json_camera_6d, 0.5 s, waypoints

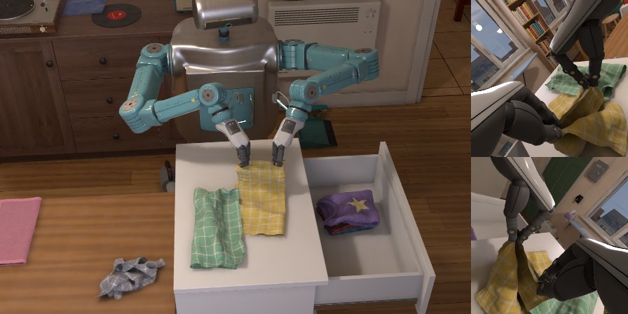R 25 13 1943, 16 80 58, 45 47 -76, 0, tips 15 38 126, 22 50 126, 4 50 126. L 127 13 1939, -12 81 58, 37 -50 78, 0, tips 15 -38 125, 21 -50 125, 4 -49 126. Base. Camera 1600, -2 -76 -65
{"right": {"position": [0.025, 0.013, 1.943], "rotation": [0.879, -0.384, 0.282, 0.448, 0.469, -0.761], "gripper": 0.000, "thumb": [0.015, 0.038, 0.126], "index": [0.022, 0.050, 0.126], "middle": [0.004, 0.050, 0.126]}, "left": {"position": [0.127, 0.013, 1.939], "rotation": [-0.922, -0.306, 0.239, 0.370, -0.504, 0.780], "gripper": 0.000, "thumb": [0.015, -0.038, 0.125], "index": [0.021, -0.050, 0.125], "middle": [0.004, -0.049, 0.126]}, "base": [0.000, 0.000, 0.000]}

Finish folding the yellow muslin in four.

{"right": {"position": [0.020, 0.084, 1.879], "rotation": [0.880, -0.383, 0.282, 0.448, 0.468, -0.762], "gripper": 0.000, "thumb": [0.015, 0.048, 0.123], "index": [0.021, 0.044, 0.123], "middle": [0.004, 0.048, 0.124]}, "left": {"position": [0.124, 0.085, 1.873], "rotation": [-0.922, -0.304, 0.240, 0.369, -0.505, 0.780], "gripper": 0.000, "thumb": [0.015, -0.047, 0.123], "index": [0.021, -0.044, 0.124], "middle": [0.005, -0.046, 0.124]}, "base": [0.000, 0.000, 0.000]}
